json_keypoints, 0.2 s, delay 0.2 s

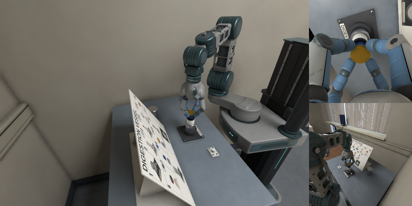R 383 53 138, 0 0 -100, 57 -82 0, 35, tips 0 -26 157, 26 0 158, 0 27 157, -28 0 157. Base. Camera 588 607 572, -5 -84 -54, -99 11 -7
{"arm": {"points": [382.3, 52.8, 258.3, 367.0, 75.1, 138.3, 398.2, 30.1, 138.4], "thumb": [0.0, -26.4, 156.9], "index": [25.9, 0.0, 157.5], "middle": [0.0, 27.4, 157.1], "ring": [-27.8, 0.0, 157.5]}, "base": [0.0, 0.0, 0.000]}

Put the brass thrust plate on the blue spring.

{"arm": {"points": [381.3, 47.0, 269.3, 348.2, 78.7, 148.5, 423.9, 20.6, 150.3], "thumb": [0.0, -46.5, 157.2], "index": [47.4, 0.0, 157.5], "middle": [0.0, 46.9, 157.5], "ring": [-47.3, 0.0, 157.4]}, "base": [0.2, 0.0, 0.000]}
